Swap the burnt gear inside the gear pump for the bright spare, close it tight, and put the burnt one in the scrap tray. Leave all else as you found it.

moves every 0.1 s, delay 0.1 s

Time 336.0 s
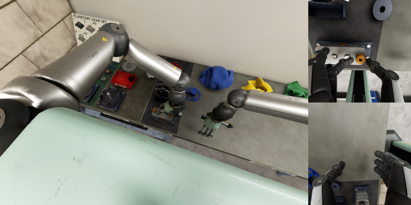C562 R575679301500600499468499405073t500454645i523545647m500545647r477545647e626566266 L524678320500600500599500484030t500525645i523419643m500477647r477420643e465567339 E519562

L499499500499442500500i500482489
L499500500500442500500i500486491m500499500r500486491
L499500499500442500500t500501500i500491493r500490493
L499499499500442499500i500494495
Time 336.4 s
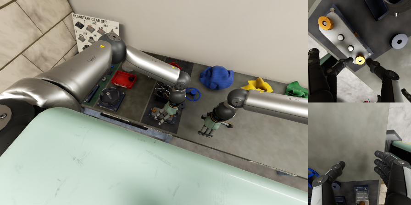C562 R575679301500600499468499405073t500454645i523545647m500545647r477545647e626566266 L525678320500600500576501565031t500525645i523401632m500476647r477401632e461575338 E519562

L499499500500443499500r500497497e497502500
L499499499500442500500r500499499e502499500
L500498499500443500500r500499499e502496501
L499500498499442500500r500496496e500501500
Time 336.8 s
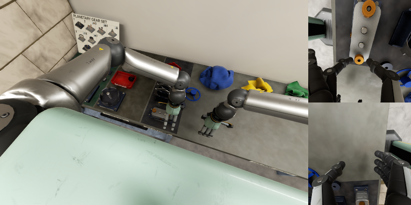C562 R575679301500600499468499405073t500454645i523545647m500545647r477545647e626566266 L525678320500600500501500600032t500526645i523398630m500476647r477400632e460576338 E519562

L499499499499443500500r500496497e501499500
L498499499499443500500e501502499
L499499500500443500500r500498498e501499500
L498500499500443500500e500501500
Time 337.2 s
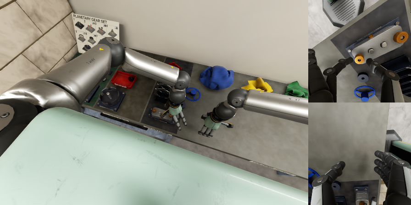C562 R575679301500600499468499405073t500454645i523545647m500545647r477545647e626566266 L524678320500600500433500574032t500526645i523398630m500476647r477398629e460576338 E519562

L499499499500442500500e501499500
L499500499500442500500e500503499
L499501499500443499500e500500500
L498503499500441499500
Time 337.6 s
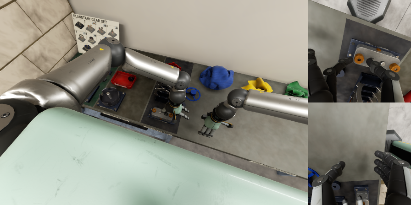C562 R575679301500600499468499405073t500454645i523545647m500545647r477545647e626566266 L525678320500600500400500498032t500526645i523398630m500476647r477397629e460576338 E519562

L499502500500443500500e499504499
L499502499499453500500e502499500
L500501499500464499500
L499501499500480500500
